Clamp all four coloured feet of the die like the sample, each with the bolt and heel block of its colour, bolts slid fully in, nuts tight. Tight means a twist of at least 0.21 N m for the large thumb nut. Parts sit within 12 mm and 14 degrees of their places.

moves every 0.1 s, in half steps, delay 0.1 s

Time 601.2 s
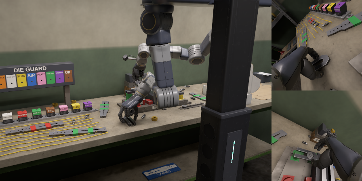C515 R504591627500600501476499597040t515520624i524574625m506575625r490540561l478540555e590546604 L493625556500600500592500539052t515487624i524420625m506420625r490460566l479461559e534574489

R612474502506490501500r500500502l500500502e607528502
R612478502506490501500r500500502e612526493
R612480502504490500500r500500502e613524482
R612480502504488500500r500500502l501500501e615522470
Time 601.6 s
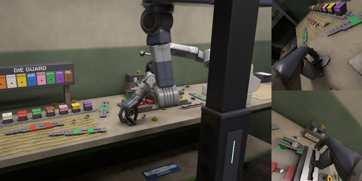C515 R527584628498600506469494595040t515519624i524574625m506575625r490540564l478540558e613553605 L494625556500600500592500539052t515487624i524420625m506420625r490460566l479461559e534574489

R611478503505488503500e616516459
R611478503505490503500l500499501e613508451
R610480501506490501500e613498444
R610480501506490501500e615486436
